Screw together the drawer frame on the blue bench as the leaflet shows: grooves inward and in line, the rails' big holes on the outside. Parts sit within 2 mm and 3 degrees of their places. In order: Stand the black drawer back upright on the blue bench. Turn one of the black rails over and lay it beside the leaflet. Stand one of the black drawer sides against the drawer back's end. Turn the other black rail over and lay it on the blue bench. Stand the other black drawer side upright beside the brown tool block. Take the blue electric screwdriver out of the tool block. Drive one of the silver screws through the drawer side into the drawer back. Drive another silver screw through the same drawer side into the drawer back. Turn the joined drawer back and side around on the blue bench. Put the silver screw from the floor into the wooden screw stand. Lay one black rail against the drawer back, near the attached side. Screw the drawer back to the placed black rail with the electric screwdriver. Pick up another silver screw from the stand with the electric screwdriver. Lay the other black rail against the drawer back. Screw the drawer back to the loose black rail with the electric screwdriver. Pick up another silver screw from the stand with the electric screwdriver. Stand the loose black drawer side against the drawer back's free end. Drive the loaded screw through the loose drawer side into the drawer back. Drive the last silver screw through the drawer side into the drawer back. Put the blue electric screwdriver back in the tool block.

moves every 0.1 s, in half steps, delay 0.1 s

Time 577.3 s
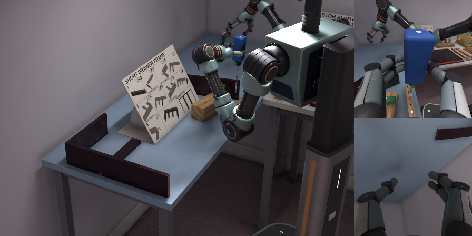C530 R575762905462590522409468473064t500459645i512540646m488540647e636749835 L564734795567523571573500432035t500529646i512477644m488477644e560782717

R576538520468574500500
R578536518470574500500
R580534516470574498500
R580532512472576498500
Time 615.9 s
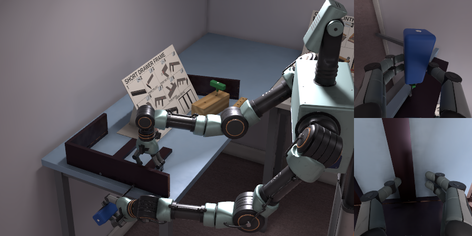C530 R472807681502600502587499451050t500466645i512533647m488534646e549754680 L441813628438553557451416525036t500529646i512476644m488477644e554774581

hold
hold
L506502522
hold
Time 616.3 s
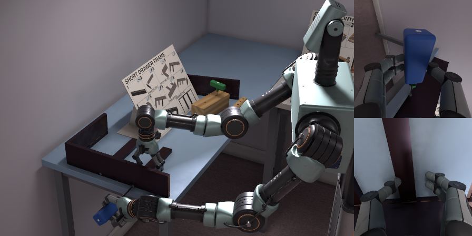C530 R472807681502600502587499451050t500466645i512533647m488534646e549754680 L441813628438553557451416525036t500529646i512476644m488477644e554774581

hold
L504502524
hold
hold
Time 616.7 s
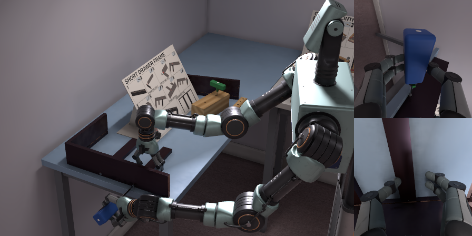C530 R472807681502600502587499451050t500466645i512533647m488534646e549754680 L441813628438554557451417525036t500529646i512476644m488477644e554774581

L506504522
hold
hold
L506502522
